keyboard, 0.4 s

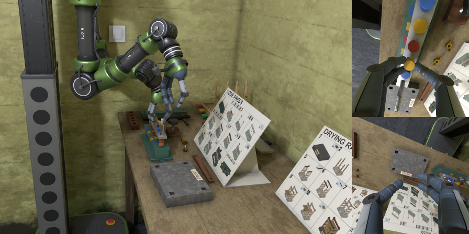R 11 367 1097, 0 100 0, -64 0 77, 29, tips 0 -24 146, 12 23 146, -12 23 146. L -46 556 1392, -3 100 -2, 91 4 41, 13, tips 0 16 145, 12 -16 146, -12 -13 146. Base. Camera 700, 2 36 93, 100 -5 0

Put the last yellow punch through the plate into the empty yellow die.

L> f9 x13
